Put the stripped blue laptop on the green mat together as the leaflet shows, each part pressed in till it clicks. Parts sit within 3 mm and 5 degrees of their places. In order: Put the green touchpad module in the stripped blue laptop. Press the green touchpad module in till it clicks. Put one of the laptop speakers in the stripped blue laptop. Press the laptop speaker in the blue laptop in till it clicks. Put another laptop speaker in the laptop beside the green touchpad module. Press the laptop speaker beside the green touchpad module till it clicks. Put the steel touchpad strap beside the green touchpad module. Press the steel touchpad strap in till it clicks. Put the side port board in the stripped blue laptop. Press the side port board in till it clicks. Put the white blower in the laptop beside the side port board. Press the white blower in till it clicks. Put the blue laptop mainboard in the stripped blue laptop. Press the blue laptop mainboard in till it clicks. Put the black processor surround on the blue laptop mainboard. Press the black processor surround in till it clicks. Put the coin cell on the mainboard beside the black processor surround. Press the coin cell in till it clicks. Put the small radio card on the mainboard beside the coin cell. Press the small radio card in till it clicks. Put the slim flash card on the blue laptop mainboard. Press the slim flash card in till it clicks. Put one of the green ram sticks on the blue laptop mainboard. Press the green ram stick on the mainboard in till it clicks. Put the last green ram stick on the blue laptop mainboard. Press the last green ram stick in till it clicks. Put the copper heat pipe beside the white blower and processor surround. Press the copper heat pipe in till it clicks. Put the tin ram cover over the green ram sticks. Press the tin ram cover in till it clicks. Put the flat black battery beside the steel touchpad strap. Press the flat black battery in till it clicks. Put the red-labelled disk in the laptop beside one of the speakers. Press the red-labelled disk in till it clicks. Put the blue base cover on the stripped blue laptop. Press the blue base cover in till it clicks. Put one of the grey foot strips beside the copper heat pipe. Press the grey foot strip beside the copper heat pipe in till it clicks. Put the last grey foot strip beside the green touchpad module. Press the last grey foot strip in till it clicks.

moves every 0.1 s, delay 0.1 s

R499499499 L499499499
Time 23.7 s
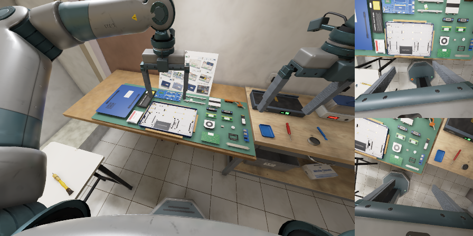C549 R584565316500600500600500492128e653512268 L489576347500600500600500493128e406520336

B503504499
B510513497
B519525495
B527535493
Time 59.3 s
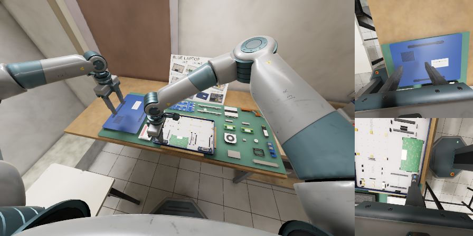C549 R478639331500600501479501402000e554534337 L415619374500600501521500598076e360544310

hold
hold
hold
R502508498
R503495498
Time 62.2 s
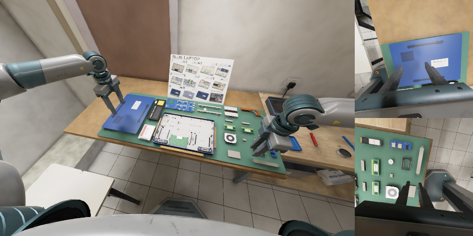C549 R592624307499600500479500402027e663538258 L414619374500600500521500598076e359544309

R541516483
R528522488
R516523493
R507520496
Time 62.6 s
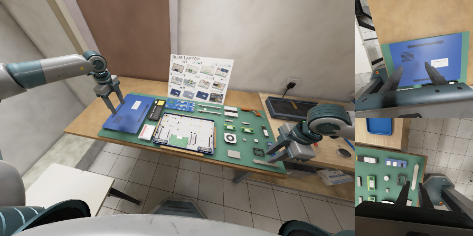C549 R604629303499600500479500402027e666544246 L414619374500600500521500598076e359544309

R502513499
hold
hold
hold
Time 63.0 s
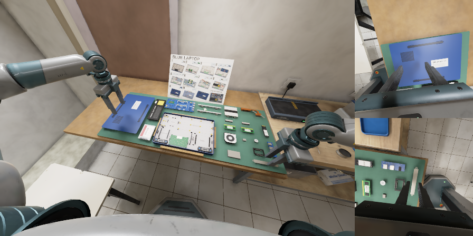C549 R606634302500600500479500402027e666546245 L415619374500600500521500598076e359544309

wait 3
R499499499
hold
R499499500
hold
hold
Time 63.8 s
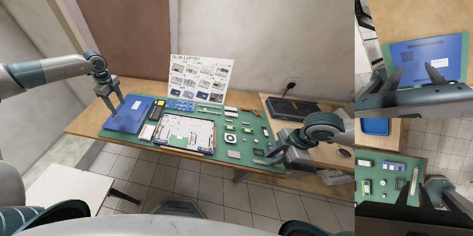C549 R606634302500600500479500402027e666546245 L414619374500600500521500598076e359544309

R499499499
hold
R499504498
R500511499
R500516499
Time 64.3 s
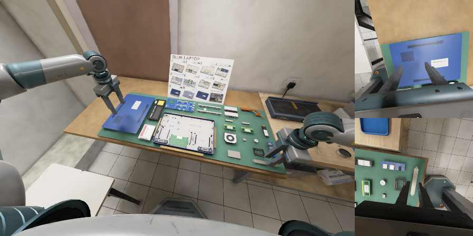C549 R606636302500600500479500402027e666546246 L415619374500600500521500598076e359544309

R500517499
R500514498e500507505
R500509499e501507502
Re500505502
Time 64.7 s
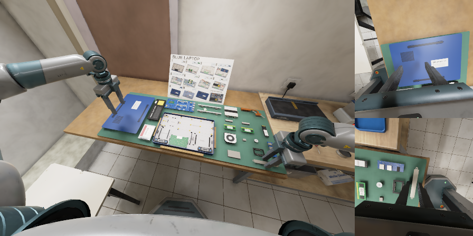C549 R606640302500600500479500402027e666547247 L415619374500600500521500598076e359544309

hold
hold
hold
R500499499500500500485
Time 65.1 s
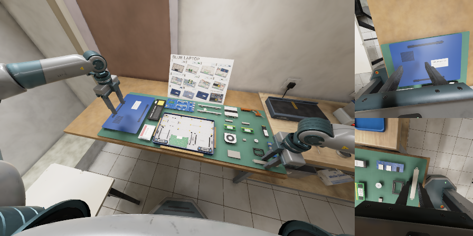C549 R606641302500600500479500402027e666548247 L415619374500600500521500598076e359544309

hold
hold
hold
R499493499
R499481499500500500497
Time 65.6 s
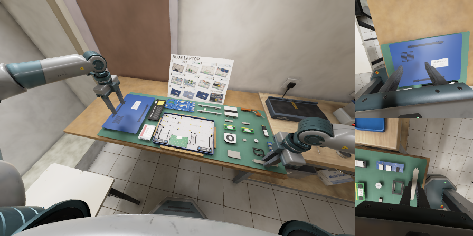C549 R606641302500600500479500402015e666548246 L414619374500600500521500598076e359544309

R494469502
R486460505
R471461511
R455470517
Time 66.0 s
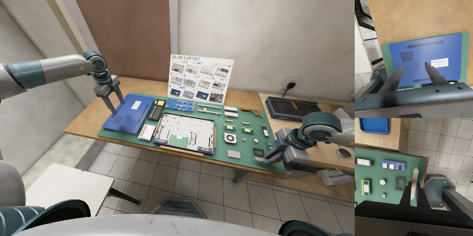C549 R603632303500600500479500402015e665545249 L414619374499600500521500598076e359544309

R442481521
R434491522e470481585
R431496522e462483587
R430498521e457486584
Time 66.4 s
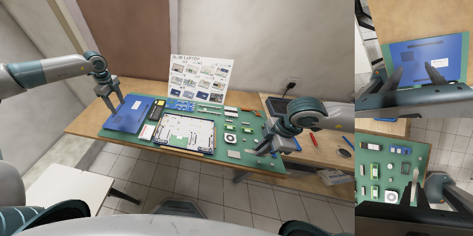C549 R588626309500600500479500402015e660541267 L415619374499600500521500598076e359544309

R430499520e451490580
R430499520e447493575
R430499520e443495570
R430499520e440496564
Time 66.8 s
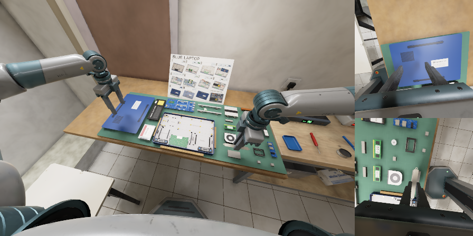C549 R563625317501600500479500402015e640536300 L415619374499600500521500598076e359544309

R430499520e438498558
R430500519e434498553
R431499519
R431499520
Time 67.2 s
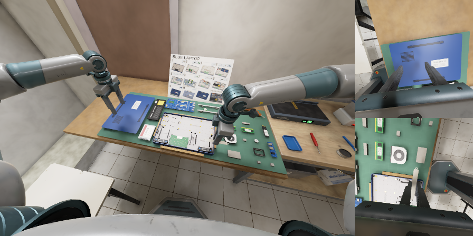C549 R541625324501600499479500402015e619535318 L415619373500600500521500598076e360544309

R431500519
R432501519
R436503518e439505526
R443508516
